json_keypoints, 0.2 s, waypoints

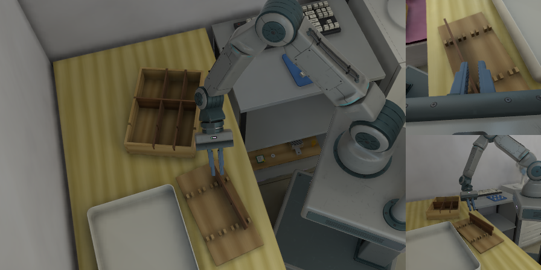R 440 181 116, -37 69 -62, 88 47 0, 14. Camera 190 741 1451, 22 -43 -87, -93 -38 -5
{"arm": {"points": [484.4, 98.3, 190.8, 425.0, 173.2, 116.3, 455.3, 189.3, 116.2]}}

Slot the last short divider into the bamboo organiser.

{"arm": {"points": [469.3, 134.4, 189.4, 393.9, 193.8, 115.3, 419.9, 216.3, 114.9]}}
